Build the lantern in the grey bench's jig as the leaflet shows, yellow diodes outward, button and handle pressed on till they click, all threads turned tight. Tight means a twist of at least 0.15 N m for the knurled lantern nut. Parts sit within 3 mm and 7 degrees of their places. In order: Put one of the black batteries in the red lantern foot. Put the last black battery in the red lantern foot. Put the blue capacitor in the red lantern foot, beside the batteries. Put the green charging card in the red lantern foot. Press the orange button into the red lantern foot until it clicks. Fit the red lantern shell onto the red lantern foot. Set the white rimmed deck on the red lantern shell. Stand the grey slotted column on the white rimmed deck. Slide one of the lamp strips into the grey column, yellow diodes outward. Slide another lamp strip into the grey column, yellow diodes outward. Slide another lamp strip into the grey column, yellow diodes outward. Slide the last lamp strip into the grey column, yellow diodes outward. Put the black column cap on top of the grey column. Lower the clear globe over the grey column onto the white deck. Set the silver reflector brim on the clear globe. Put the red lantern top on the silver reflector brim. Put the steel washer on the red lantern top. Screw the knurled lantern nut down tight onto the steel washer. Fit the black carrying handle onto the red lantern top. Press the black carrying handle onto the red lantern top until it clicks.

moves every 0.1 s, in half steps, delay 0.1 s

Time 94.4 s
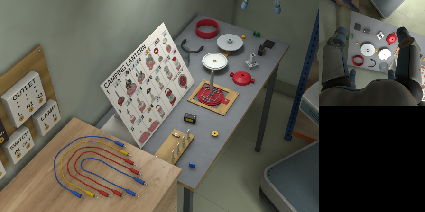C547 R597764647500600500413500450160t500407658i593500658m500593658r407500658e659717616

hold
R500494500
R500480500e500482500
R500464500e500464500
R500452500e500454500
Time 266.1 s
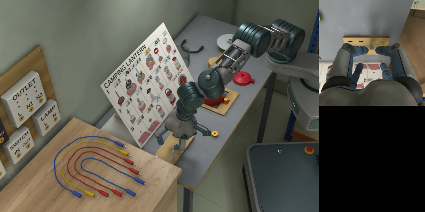C547 R506823513482598512404485476058t500474657i527500657m500551658r449500657e570737549

R500510500
hold
R500500500
hold
hold
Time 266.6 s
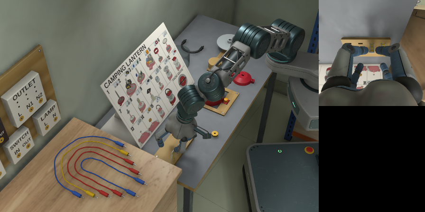C547 R506825513481597512404484476058t500474657i527500657m500551658r449500657e570738548

Rt500506500i493500500
hold
hold
Rt500503500
Rt500504500i496500499
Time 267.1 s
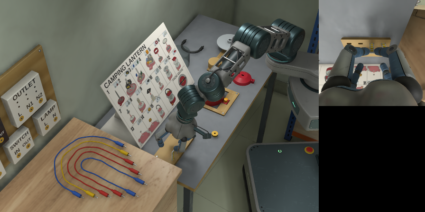C547 R506825513481597512404484476054t500478658i522500658m500551658r449500657e570738548

Rt500505500i495500499
Rt500505499i494500498
Rt500505498i493500497
Rt500504497i492500496
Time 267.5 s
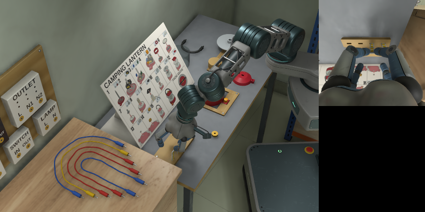C547 R506825513481597512404484476052t500480659i521500658m500551658r449500657e570738548

Rt500503496i491500495
hold
hold
hold
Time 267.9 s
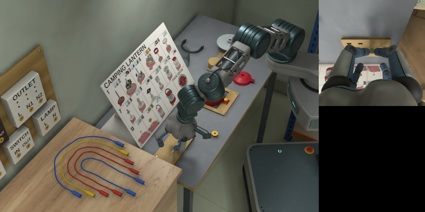C547 R506825513481597512404484476052t500480657i520500657m500551658r449500657e570738548

R500490500
R500482500e505498503
R500474500e504494501
R503466504500498500500e505488503
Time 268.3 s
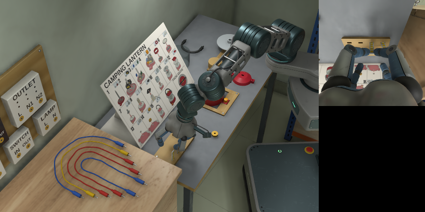C547 R506823513481597512404484476053t500479656i519500657m500551658r449500657e570738549

R509450517500488500500
R517434537498476500500
R531430565496462503500
R541436588494452503500
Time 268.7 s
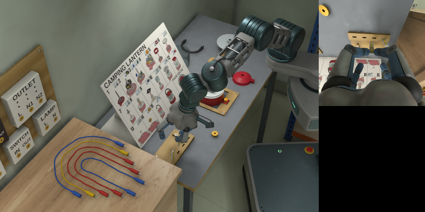C547 R508813516479597509407484467053t500479656i519500657m500551658r449500657e574731554

R548444601492446501500
R548448605492442500500
R548452605491438498500
R548454605491434498500
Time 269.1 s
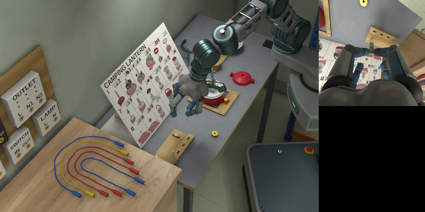C547 R517801535476597496426479436053t500479656i519500657m500551658r449500657e588717579

R548454605491432498500
R548454605493432495500
R546454605493434493500
R544454606493436493500
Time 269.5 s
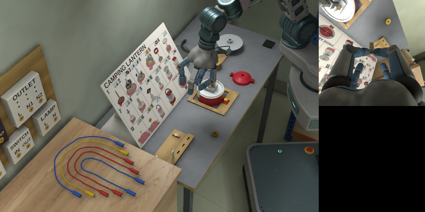C547 R527791557482596480464475410053t500479656i519500657m500551658r449500657e601710601

R545458608493440493500e512506563
R546470605495444493500
R541506596497450493500
R531542576497458493500
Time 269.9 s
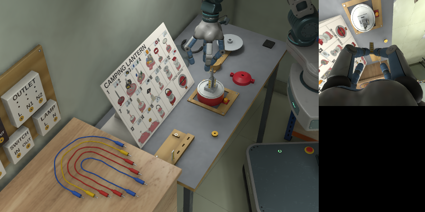C547 R538782578496596471504471404053t500479656i519500657m500551658r449500657e606710614

R516572544497474494500
R507586517499488496500
R502584502
R498574498
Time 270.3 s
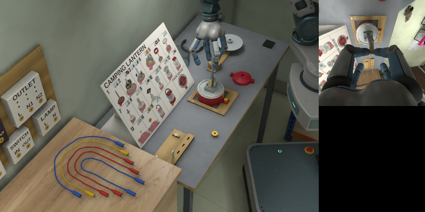C547 R542795588506595469523469408053t500479656i519500657m500551658r449500657e604714618

R498556500
R500540500
R500520500
hold
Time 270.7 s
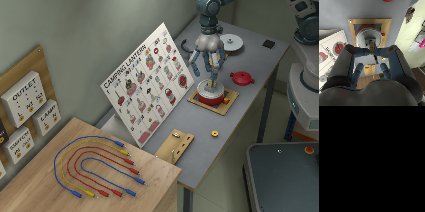C547 R542808588506595469523469408053t500479656i519500657m500551658r449500657e601717618

hold
hold
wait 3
R500504500498498500500
R502506500494496501500
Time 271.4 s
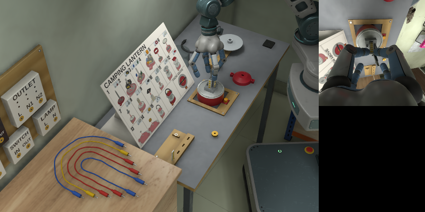C547 R542808588506595470523469408053t500479656i519500657m500551658r449500657e601717618

R500506500496496501500
R498506502
R498506500
R498504500
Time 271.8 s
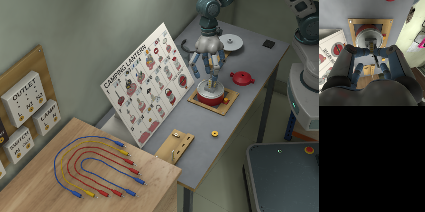C547 R542810588506594468525467409053t500479656i519500657m500551658r449500657e601718619

R500504500
R502502498503500504500
R507502493510500510500
R512500490516500517500
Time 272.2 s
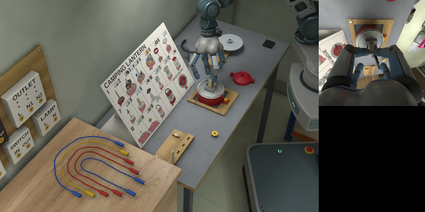C547 R542811588505595468525468409053t500479656i519500657m500551658r449500657e601718618

R514500489518500519500
R512500490516500519500
R507500493510500512500
hold
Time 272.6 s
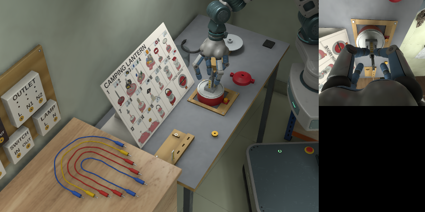C547 R544811586493597479528482406053t500479656i519500657m500551658r449500657e610713614

R500500500
hold
hold
hold
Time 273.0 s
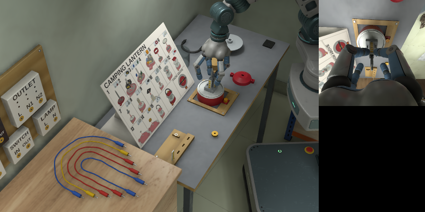C547 R544811586491598481529484406053t500479656i519500657m500551658r449500657e612713613

hold
hold
R502506500500498502500
R502512502500496502500
R502512502
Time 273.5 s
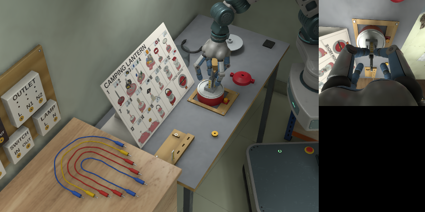C547 R545812586491598481530484406053t500479656i519500657m500551658r449500657e612713613

R500508500
R500506500
R500504500
hold
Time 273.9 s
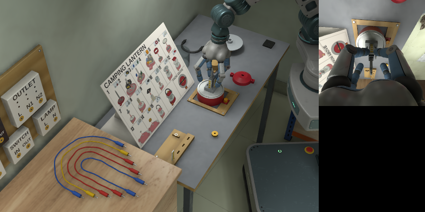C547 R545813586491598481530484406053t500479656i519500657m500551658r449500657e611713613

R500502500
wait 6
Rt500489500i507500499
Rt500487499
Rt500488498i507500499
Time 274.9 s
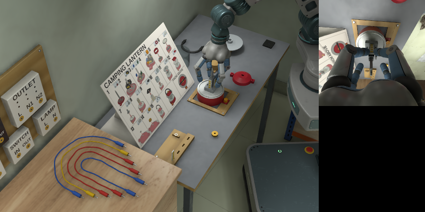C547 R545814586491598481530484406054t500478656i520500656m500551658r449500657e611713613

Rt500495500i508500501
Rt500502502i504500501
Rt500504502
Rt500504502i500500501
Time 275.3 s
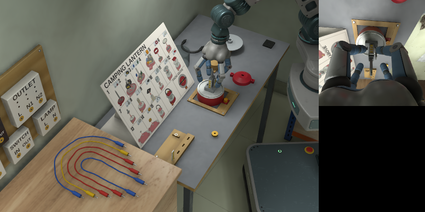C547 R545814586491598481530484406065t500467656i529500656m500551658r449500657e611713613

hold
hold
Rt500501500
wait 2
R500484500
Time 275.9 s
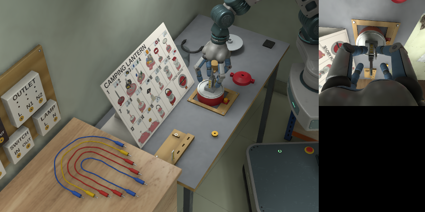C547 R545814586491598481530484406061t500471658i529500657m500551658r449500657e611713613

R500470500
R500468500
R500474500
R500484500
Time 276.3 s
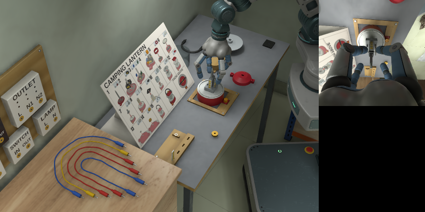C547 R545809586491598481530484406061t500472658i529500657m500551658r449500657e613712613

hold
hold
hold
R500482500
R497460496500502500500e514498501
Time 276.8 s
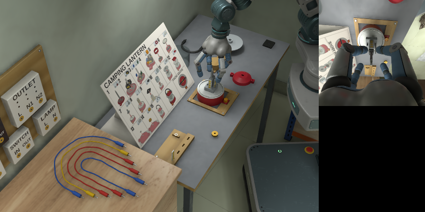C547 R545807586491598481530484406061t500472658i529500657m500551658r449500657e614712613

R491434483500514500500
R481426463500526500500
R463450432500538500500
R450488408502548498500
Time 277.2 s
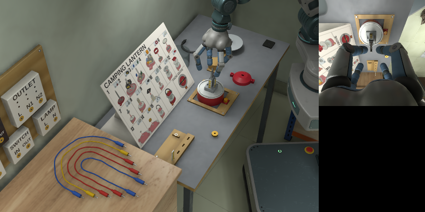C547 R543795583489598482521484404061t500472658i529500657m500551658r449500657e616710613

R445516394502556498500
R443528393500560500500
R445532394500562502500
R445532394502564500500e431536417
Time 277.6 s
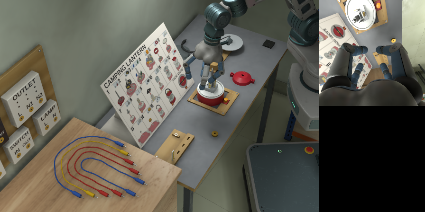C547 R532796563484598488483485403061t500472658i529500657m500551658r449500657e604712602

R443534395502566500500e430546409
R443534395500568500500e429552404
R443534395500566502500
R443534395500564502500
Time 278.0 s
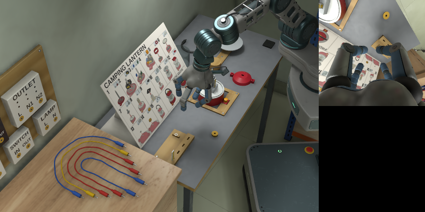C547 R520803541482598497440487421061t500472658i529500657m500551658r449500657e589721583

R443536395500560500500
R444534397500556500500
R447532404500548500500
R453528413500538502500
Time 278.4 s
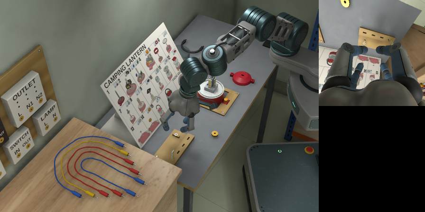C547 R508810520484599506412488455061t500472658i529500657m500551658r449500657e574733560

R464522440500526502500
R476514462500514502500
R487506484500506502500
hold
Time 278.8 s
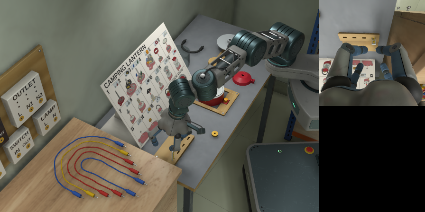C547 R501814506486599509404488474061t500472658i529500657m500551658r449500657e566742542

hold
hold
hold
hold
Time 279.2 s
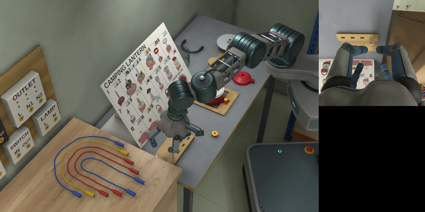C547 R500815505485598509404488475061t500472658i529500657m500551658r449500657e566742541

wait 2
R500514500
R500528500
R500540500e497528505
R502542500
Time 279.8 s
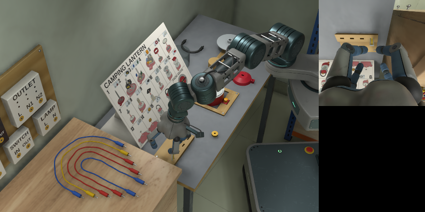C547 R500817505485598510404488475061t500472658i529500657m500551658r449500657e565744542

R502536500
R500522500
R498510500
hold
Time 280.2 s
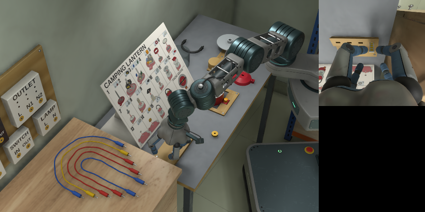C547 R501825505485598510404488475061t500472658i529500657m500551658r449500657e565748542

hold
hold
Rt500508500i492500500
R500500500500502500500
Rt500507500i492500500
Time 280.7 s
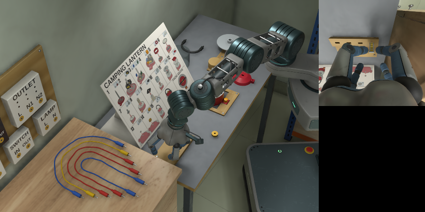C547 R500825505485598509404488475057t500475658i526500657m500551658r449500657e565748542

Ri496500500
Rt500503499i496500500
Rt500504499i494500499
Rt500504498i493500499
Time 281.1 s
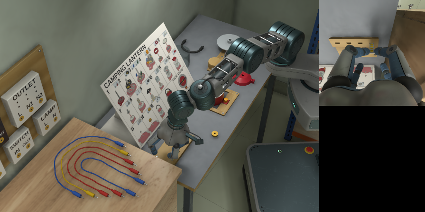C547 R500825505485598510404488476053t500479658i521500658m500551658r449500657e565748542

Rt500504498i492500498
Rt500505498i492500497
Rt500505498i493500496
hold
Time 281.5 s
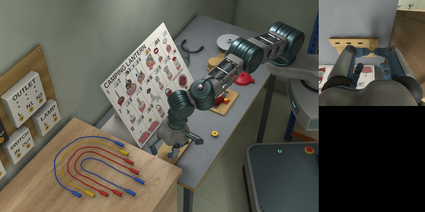C547 R500825505485598510404488476052t500480658i520500659m500551658r449500657e565748542

hold
R502492502
R502482500
R500470500
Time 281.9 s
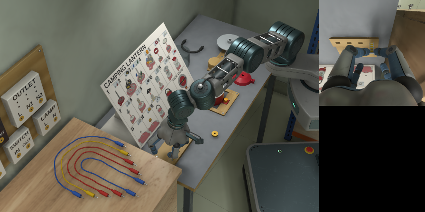C547 R501824505485598510404488476052t500480658i520500658m500551658r449500657e565748542

R501462504500504500500
R504446524498526502500
R511434545497550505500
R515438566497568505500
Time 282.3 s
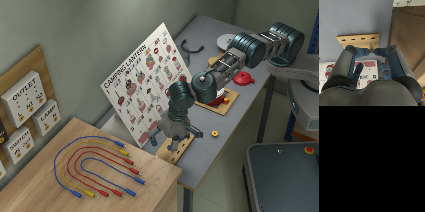C547 R501815508485598510402486488052t500480658i520500658m500551658r449500657e566743543

R515450581499578504500e511474526
R516464585501582504500
R518470582501582504500
R519474580501582504500
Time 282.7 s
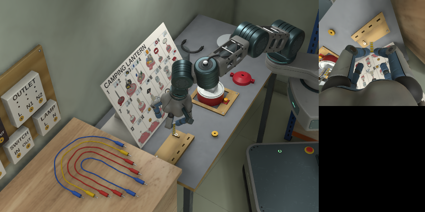C547 R504805524489598516411483541052t500480658i520500658m500551658r449500657e568737549

R521478577501582504500
R522482575503584504500
R524484571505584503500
R528486570507582503500e500470520
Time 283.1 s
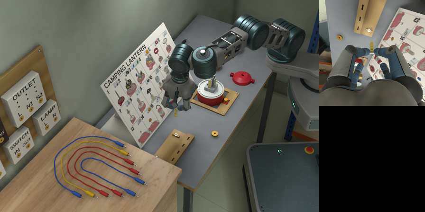C547 R509800540496598520450481584052t500480658i520500658m500551658r449500657e569734554

R533488569507582503500e508468533
R538490570505582503500e510470543
R539494566504582501500e506476542
R543496565506582499500e508482543
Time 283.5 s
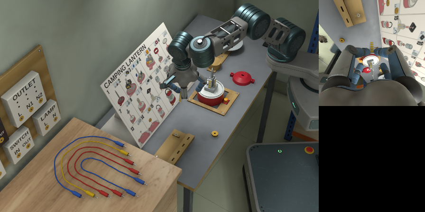C547 R516797554507597523506477597052t500480658i520500658m500551658r449500657e570728561

R547498564506580499500e514486552
R551500566506580499500e522494561
R556504569506582499500e525500567
R560508570506582497500e532514571
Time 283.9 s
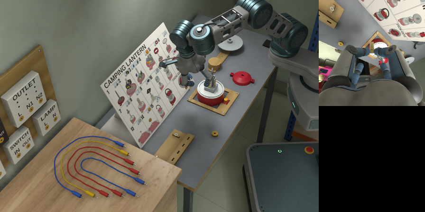C547 R527797568519596519559473576052t500480658i520500658m500551658r449500657e573725572

R564514569504580497500e538522574
R559530564504572497500
R547546552503560495500
R526548530501538496500e525550534
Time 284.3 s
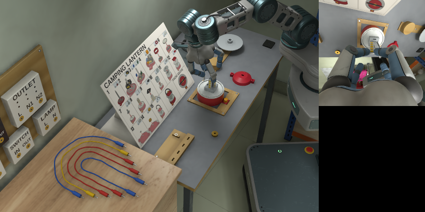C547 R539801582528596508590471533052t500480658i520500658m500551658r449500657e580730586

R510540510502516498500e522538520
R505522503500504500500e512524508
Re500512500
hold
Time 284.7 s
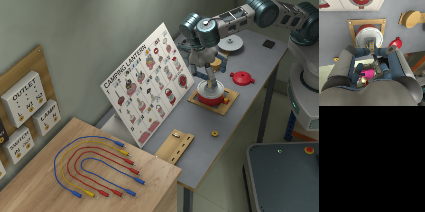C547 R542808584530595506593469521052t500480658i520500658m500551658r449500657e584739591

R500498500
hold
hold
hold
hold
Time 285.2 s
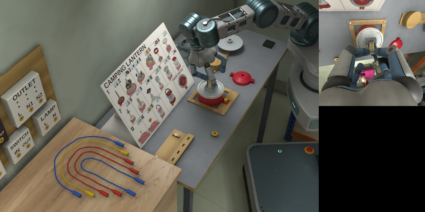C547 R542808584530595505593469522052t500480658i520500658m500551658r449500657e583739591

hold
R498502500499500496500
R496504501499502492500
R496504499
R498504498
